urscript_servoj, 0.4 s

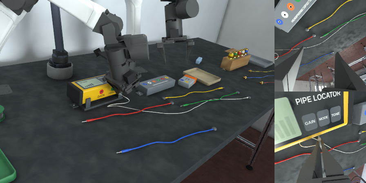R joints 48 32 81 51 73 42, 297 82 58, -4 39 -92, -13 91 40, 6. L joints 5 -15 112 63 93 -41, 320 314 151, 35 2 -94, 66 70 27, 75. Camera 915 -373 448, -67 59 -45, 59 79 15
servoj([0.8400, 0.5661, 1.4108, 0.8839, 1.2725, 0.7393]) # right
rq_move(236) # right
servoj([0.0949, -0.2554, 1.9491, 1.0909, 1.6279, -0.7085]) # left
rq_move(0) # left

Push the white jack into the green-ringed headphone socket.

servoj([0.8445, 0.5499, 1.4313, 0.8688, 1.2766, 0.7500]) # right
rq_move(255) # right
